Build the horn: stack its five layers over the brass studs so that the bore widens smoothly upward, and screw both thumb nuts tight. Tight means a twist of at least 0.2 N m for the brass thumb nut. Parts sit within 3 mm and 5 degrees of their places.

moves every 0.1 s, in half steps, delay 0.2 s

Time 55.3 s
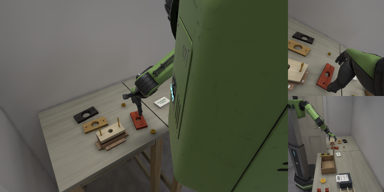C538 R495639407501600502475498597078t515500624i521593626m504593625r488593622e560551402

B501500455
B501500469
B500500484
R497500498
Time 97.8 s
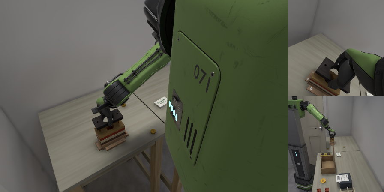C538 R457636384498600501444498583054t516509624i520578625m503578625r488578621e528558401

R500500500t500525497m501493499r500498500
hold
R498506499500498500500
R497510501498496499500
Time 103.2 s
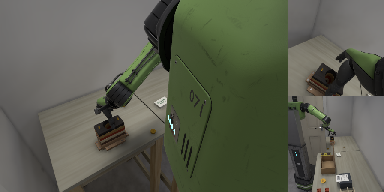C538 R456636384494600502441495581096t515488623i524604625m507606625r490540568e523553406

R531494504503516499500t500512501i500490500m500488500
R548494508503524499500t500512500i500494499m500488500
R560496511503530499500t500512500i500491499m500488500
R565502514503534499500t500512500i500489500m500488500
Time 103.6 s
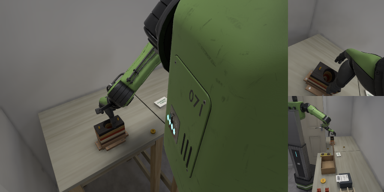C538 R461635385495600504449494586078t515500624i524592626m506594625r490540566e524552407

R567510515503536499500t500512500i500489500m500488500
R564522516501536498500t500502500i500499500m500499500
R564532516498534499500t500507499i500497499m500497499r500500498
R564542516497534501500t500503500i500496500m500497500r501500500
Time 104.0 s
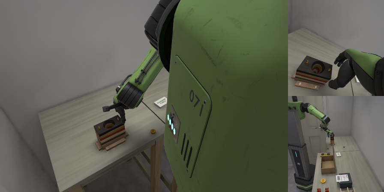C538 R475636388496600507473493596051t515514624i524580626m506579625r490540566e531553405

R564548516497534501500t500499500i500499500m500499500
R563550513497534501500t501506500i500496500m500496500r500500499
R564552511497534501500t500499500i500499500m500499500r499500500
R565554510497534501500t500507499i500496499m500496499r499500499
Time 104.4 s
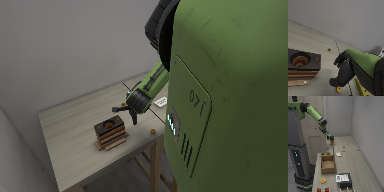C538 R489645392498600505499495600047t515516624i524579625m506578625r491540566e542559399

R564552509499532502500t500499500i500499500m500501500r500500501
R552542505500526500500t500499500m500501500
R537530503500518500500i500501501
R519514501500510500500
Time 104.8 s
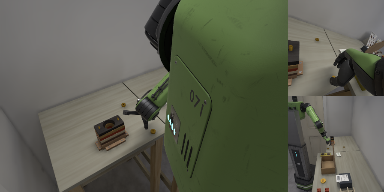C538 R503657394498600504524497597041t515520624i524575625m506576625r490540565e551565392

hold
R500500500
hold
R500502500t500503500i500497499m500496500
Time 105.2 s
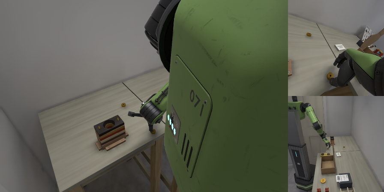C538 R507660394498600504530497595043t515518624i524576626m506577625r490540566e552566390

R500512500498500499500t500505500i500496499m500498500
R500522500t500503500i500497500m500497500
R498532499497502498500t500505500i500497500m500498500
R498536499497502498500t501511498i499494499m500495499r500500497
R500530500496502499500t500499500i500501500m500500501r500499500
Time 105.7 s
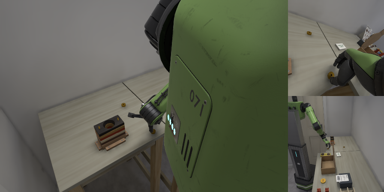C538 R507663394499600503530498595036t515521624i524573625m506574625r490540566e552569388

R500522500m500501501r500500501
R500514500498500499500t499493501
R500508500
Rm500501500
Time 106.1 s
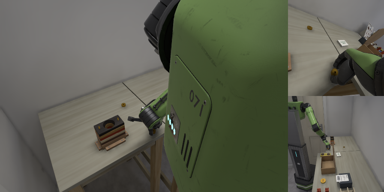C538 R507669394500600500531500595034t515523624i524572625m506572625r490540566e552573385

R502506501t500503500i500496500m500495500
Rt500509500i500489500m500489500
hold
Rt500505499i499496499m500499499r500500499
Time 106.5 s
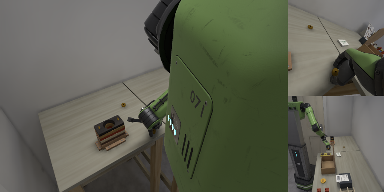C538 R507669394500600500531500595033t516523624i524573625m506570625r490540566e552573385

Rt500510497i498492498m500497498r500500497
Rt501517495i498490498m499493497
R499506497i499492498m499492497r500500497
Rm499490496r500500497
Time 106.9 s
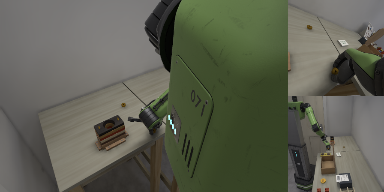C538 R507669395500600500531499595020t515531623i523566625m507565625r490540564e552573385

Ri500493498m500489496
Ri500494499r500500497
hold
R498504499t500513496r500501497
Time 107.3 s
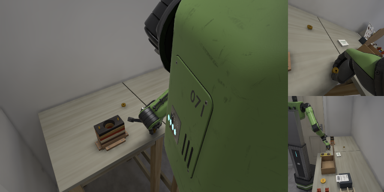C538 R507669395500600500531500595017t516533623i523565625m506565625r490540561e552573385

R498494499e499492497
R498480499e499478497
R500472500t499514496i499495499r500501498e499470497
R501476498t499508497i500498499m500492497e501476498
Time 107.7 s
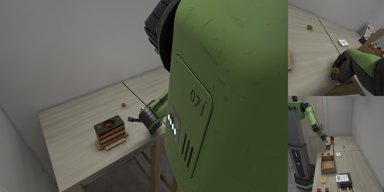C538 R507668394500600500531500595017t516532623i524564625m506565625r490541558e552571385

R501488498r500501499e500488500
Rr500501499
Rt499510497i500499500
hold
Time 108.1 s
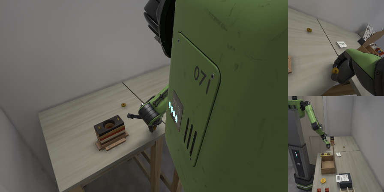C538 R507664394500600500531500595018t515531623i524564624m507565625r490542556e552567385

hold
R493492500500496500500
R484482502500490500500
R476472503501484498500t500511497i499498499
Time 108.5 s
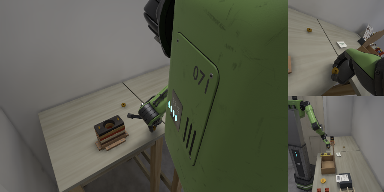C538 R507664394500600500531500595018t515531623i524564625m507565625r490543555e552567385

R469466503499478497500m499491497
R459460504499470497500t501512497
R452454504501466498500i500498500
R450452503502464497500
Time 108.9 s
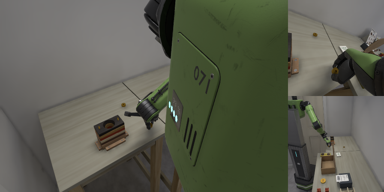C538 R501658395501600500517500599018t515532623i523564624m506565625r490543555e549562391

R450454503502464497500
R451456501502466497500
R451456498504466498500
R452458497504464498500
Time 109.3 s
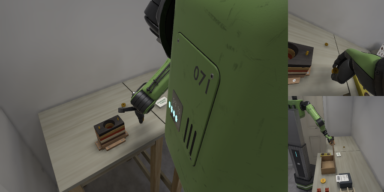C538 R490648396503600502489498599017t516532623i524565625m506565625r490543555e540553400

R451460494504464498500
R451464491503464495500
R450470488502464497500
R452476485501466496500
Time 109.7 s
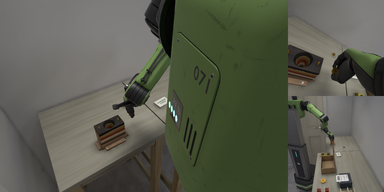C538 R479638395504600506463496593017t516532623i524565625m506565625r490543555e528544407

R454484479498466496500
R453490476497464498500
R455492477495464497500t499511497m500490496
R455494477495466497500
